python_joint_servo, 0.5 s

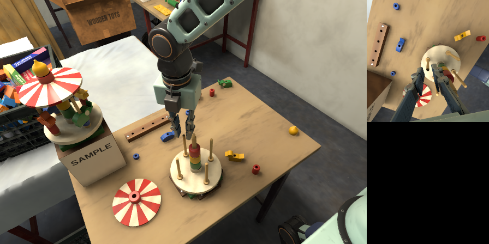R joints -8 25 13 109 -8 46 -104, 465 147 165, 1 -1 -100, -76 -65 0, 22. Torso joints 356. Base. Camera 105 330 656, 59 -31 -75, -53 -85 -7
arm.servo_j([-0.146, 0.443, 0.227, 1.904, -0.147, 0.807, -1.819])
arm.gripper.move(0.022)
torso.move(0.356)
base.move(0.000, 0.000, 0.000)

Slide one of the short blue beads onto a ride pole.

arm.servo_j([-0.058, 0.554, 0.220, 1.742, -0.166, 0.864, -1.961])
arm.gripper.move(0.039)
